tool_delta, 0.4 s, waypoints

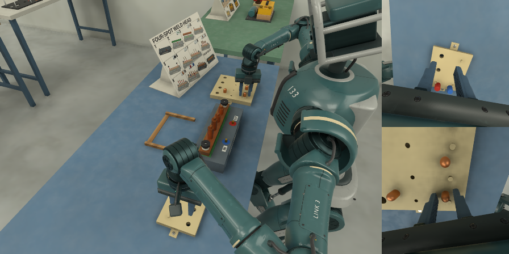R 254 699 1000, 0 100 0, 100 0 -9, 30. L -24 615 352, 0 100 -1, -94 0 34, 35. Base. Camera 736, 0 68 74, 100 1 0

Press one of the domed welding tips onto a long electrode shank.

R500500500500500501470 L500500500500500500500 B500500500
